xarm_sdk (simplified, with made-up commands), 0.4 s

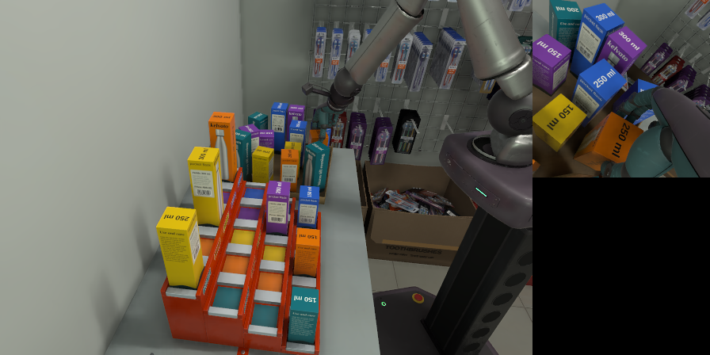R 373 -364 158, 15 9 -99, -12 -99 -10, 54, tips 15 12 124, 24 81 126, 6 81 125, -10 40 66, -21 39 60. Base. Camera 731 596 721, -16 -80 -59, -98 18 1
arm.set_servo_cartesian([373.4, -363.6, 157.6, -174.0, -7.8, -7.7])
arm.set_gripper_position(479)
arm.move_thumb(15.2, 11.8, 124.4)
arm.move_index(24.0, 81.2, 125.5)
arm.move_middle(6.4, 80.8, 125.2)
arm.move_ring(-9.9, 39.8, 65.5)
arm.move_little(-21.3, 39.4, 59.8)
base.move(0.0, 0.0, 0.0)

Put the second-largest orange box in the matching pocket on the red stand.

arm.set_servo_cartesian([372.5, -363.2, 151.6, -174.1, -7.8, -7.6])
arm.set_gripper_position(314)
arm.move_thumb(15.3, 19.4, 123.4)
arm.move_index(23.1, 76.1, 124.6)
arm.move_middle(6.4, 75.9, 124.3)
arm.move_ring(-9.9, 39.7, 65.3)
arm.move_little(-21.2, 39.5, 59.4)
base.move(0.1, 0.0, 0.0)
